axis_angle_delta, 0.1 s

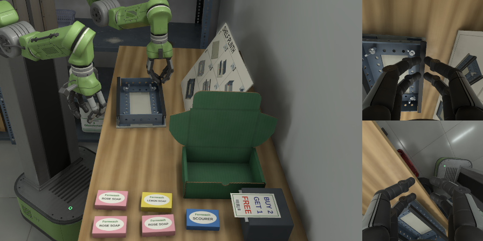R 431 -202 95, 1 0 -100, -100 -9 -1, 27, tips 18 -21 146, 18 22 147, -18 22 147, -18 -22 147. L 452 143 77, 5 2 -100, 73 68 5, 4, tips 18 9 147, 18 -10 147, -18 -10 147, -18 10 147. Base. Camera 1151 -818 791, -42 68 -61, 82 56 6

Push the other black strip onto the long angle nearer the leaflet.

right position: 0.0 0.0 0.0; gripper: 2.7; thumb: 0.0 0.0 0.0; index: 0.0 0.0 0.0; middle: 0.0 0.0 0.0; ring: 0.0 0.0 0.0
left position: -1.5 1.6 0.0; rotation: -0.49 0.87 0.01 2.5; gripper: 0.0; thumb: 0.0 -0.5 0.0; index: 0.0 0.5 0.0; middle: 0.0 0.6 0.0; ring: 0.0 -0.5 0.0
base: 0.0 0.0 0.0
